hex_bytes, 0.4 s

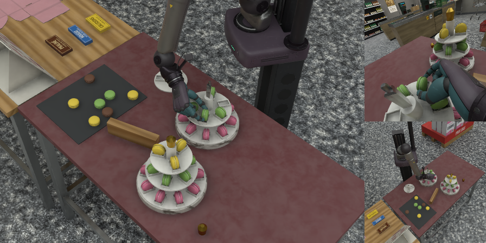R 79 1313 1181, 74 65 -18, -23 0 -97, 22, tips 16 21 125, 15 72 126, 6 45 63, -10 43 56, -22 42 51. Base. Camera 1439, 0 75 66, 100 -1 0

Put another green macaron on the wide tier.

800800808800800800EC47F37C980B7F682A80E800800800800800800800800800800800800
